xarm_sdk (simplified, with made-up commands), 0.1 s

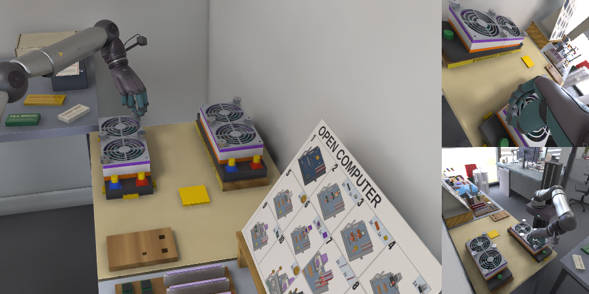R 595 323 99, 1 0 -100, 26 -97 0, 17, tips 16 30 124, 24 61 126, 6 62 124, -10 43 56, -22 42 51. Base. Camera 246 -1001 848, 36 76 -54, 91 -41 2
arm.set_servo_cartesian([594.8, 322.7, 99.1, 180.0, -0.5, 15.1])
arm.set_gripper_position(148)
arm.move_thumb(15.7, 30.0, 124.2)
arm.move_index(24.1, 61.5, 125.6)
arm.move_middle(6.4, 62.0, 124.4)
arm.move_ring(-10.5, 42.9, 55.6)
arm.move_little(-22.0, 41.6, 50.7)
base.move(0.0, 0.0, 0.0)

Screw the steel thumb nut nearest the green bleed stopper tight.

arm.set_servo_cartesian([595.0, 323.3, 99.2, 179.8, 0.1, 18.6])
arm.set_gripper_position(141)
arm.move_thumb(15.2, 29.0, 124.3)
arm.move_index(24.1, 62.0, 125.6)
arm.move_middle(6.4, 62.5, 124.4)
arm.move_ring(-10.7, 43.2, 55.3)
arm.move_little(-21.2, 40.7, 51.3)
base.move(-0.1, 0.0, 0.0)
